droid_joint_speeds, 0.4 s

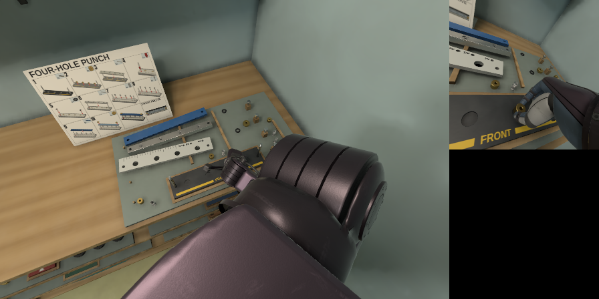R joints -28 12 5 119 -19 -69 75, 295 -296 52, 16 8 -98, 44 -90 0, 6, tips 13 26 104, 13 53 105, 5 37 53, -9 35 47, -18 35 42. Torso joints 815. Base. Head -48 60. Camera 93 -52 719, 33 -37 -87, -75 -67 0

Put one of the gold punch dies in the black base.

[0.00, -0.01, 0.00, -0.07, -0.02, 0.07, 0.02, 1.00, 0.000, 0.000, 0.000, 0.000, 0.000, 0.000, 0.000, 0.000, 0.000, 0.000, 0.000, 0.000, 0.000, 0.000, 0.000, 0.000, 0.000, 0.000, 0.000, 0.00, 0.00]
